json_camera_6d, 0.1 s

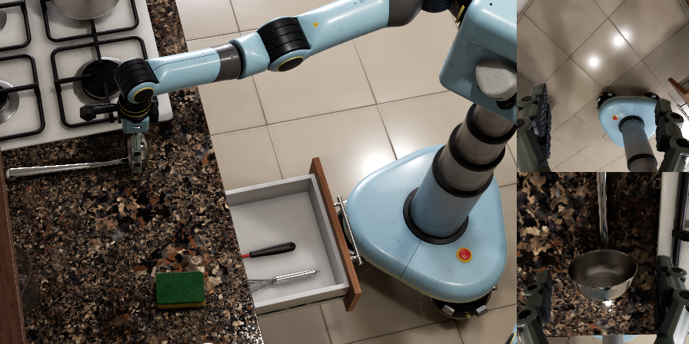R -265 -56 1815, -15 51 85, -20 -86 47, 102. L 462 425 1731, -6 45 89, -86 -48 18, 104. Camera 2103, 6 -45 -89
{"right": {"position": [-0.265, -0.056, 1.815], "rotation": [-0.967, 0.099, -0.234, -0.203, -0.857, 0.474], "gripper": 0.102}, "left": {"position": [0.462, 0.425, 1.731], "rotation": [-0.511, 0.752, -0.417, -0.857, -0.480, 0.184], "gripper": 0.104}}

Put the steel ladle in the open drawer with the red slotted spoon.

{"right": {"position": [-0.270, -0.043, 1.835], "rotation": [-0.967, 0.097, -0.237, -0.202, -0.856, 0.475], "gripper": 0.102}, "left": {"position": [0.463, 0.425, 1.731], "rotation": [-0.511, 0.751, -0.418, -0.857, -0.481, 0.184], "gripper": 0.104}}
